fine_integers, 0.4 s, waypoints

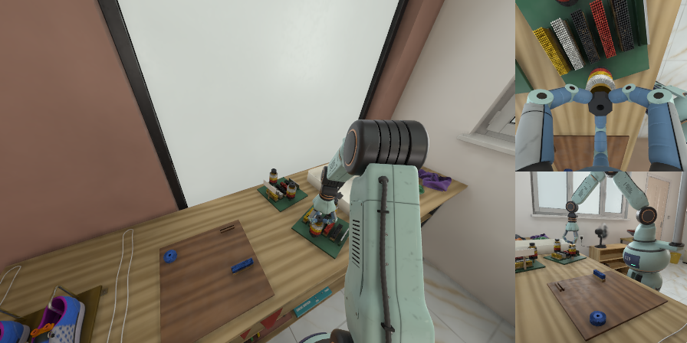R 387 -307 137, 0 0 -100, -87 49 0, 27, tips 0 -22 132, 19 9 132, -19 10 132. Base. Camera 48 171 780, 73 -36 -58, -44 -90 0
38728,-30728,13722,15845,-27105,-48,2745,0,-2247,13164,1882,943,13200,-1917,1008,13192,0,0,0

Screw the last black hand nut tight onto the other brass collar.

38717,-30621,13624,15839,-27060,-142,1255,0,-1946,13016,1467,704,12950,-1478,699,12994,19,3,0
